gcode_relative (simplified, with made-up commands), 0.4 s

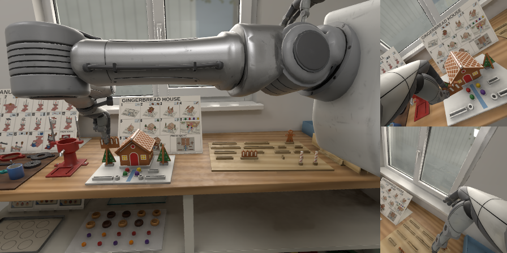R 539 -54 1395, 17 28 -94, 98 4 19, 104, tips 9 -10 133, 25 112 135, 7 113 135, -11 113 131. L 511 661 1017, 5 -6 -100, -100 8 -6, 0, tips 17 -42 134, 17 -60 135, 7 -49 68, -11 -47 60. Base. Camera -309 477 1281, 95 -15 -27, -16 -99 -2

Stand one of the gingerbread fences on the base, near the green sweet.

T2 G91 G1 X-5.6 Y33.7 Z-68.7
